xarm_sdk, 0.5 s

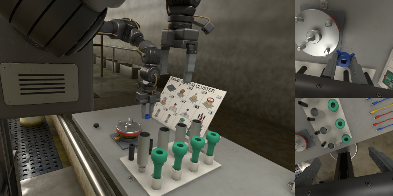R 373 -103 379, 0 0 -100, 0 -100 0, 110. L 458 206 118, 1 0 -100, 100 4 1, 28. Base. Camera 63 -543 460, 44 85 -29, 89 -44 7
right.set_servo_cartesian([372.9, -102.8, 379.5, -180.0, 0.1, 0.0])
right.set_gripper_position(850)
left.set_servo_cartesian([458.0, 206.3, 118.1, 179.5, 0.2, 92.1])
left.set_gripper_position(220)
base.move(0.0, 0.0, 0.0)

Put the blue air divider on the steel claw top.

right.set_servo_cartesian([372.6, -102.5, 379.6, -180.0, 0.0, 0.0])
left.set_servo_cartesian([377.1, 226.8, 138.2, 179.6, 0.4, 97.6])
left.set_gripper_position(140)
base.move(0.1, 0.0, 0.0)
